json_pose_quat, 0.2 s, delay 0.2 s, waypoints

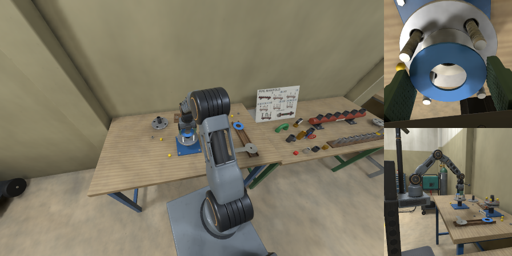R 538 -31 977, 0 0 -100, -18 -98 0, 85. Base. Head -21 48. Camera 14 138 1610, 63 -24 -74, -36 -93 0
{"arm": {"position": [0.538, -0.031, 0.977], "rotation": [0.002, -0.996, 0.092, 0.002], "gripper": 0.085}, "base": [0.000, 0.000, 0.000], "head": [-0.365, 0.833]}

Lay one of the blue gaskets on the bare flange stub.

{"arm": {"position": [0.539, -0.031, 0.966], "gripper": 0.075}}
